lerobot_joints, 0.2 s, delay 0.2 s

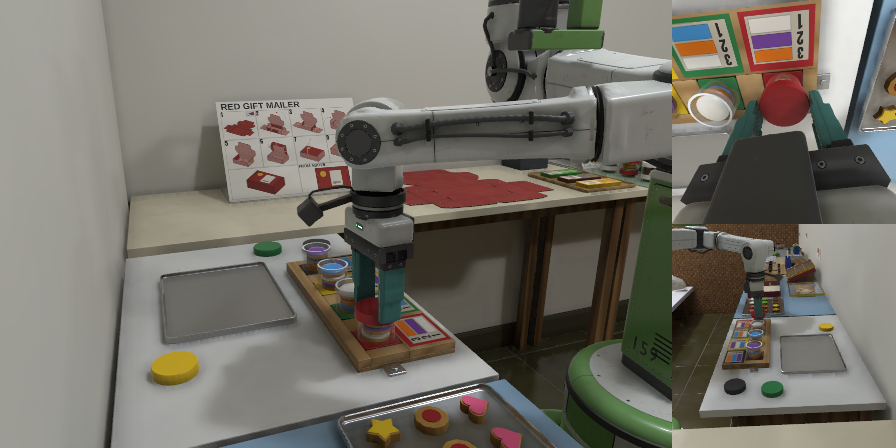R joints -91 86 98 118 -83 -85 139, 636 196 70, 0 1 -100, -23 97 1, 57. Torso joints 336. Base. Camera 811 800 372, -19 -94 -30, -98 20 -1
{"j1.pos": -91.3, "j2.pos": 86.3, "j3.pos": 97.8, "j4.pos": 118.4, "j5.pos": -82.8, "j6.pos": -85.2, "j7.pos": 138.7, "grip.pos": 61, "t1.pos": 335.9, "forward.pos": 0.0, "left.pos": 0.0, "turn_left.pos": 0.0}

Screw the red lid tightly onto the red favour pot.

{"j1.pos": -91.3, "j2.pos": 86.3, "j3.pos": 97.6, "j4.pos": 118.5, "j5.pos": -82.7, "j6.pos": -85.3, "j7.pos": 137.4, "grip.pos": 67, "t1.pos": 335.9, "forward.pos": 0.1, "left.pos": -0.1, "turn_left.pos": 0.0}
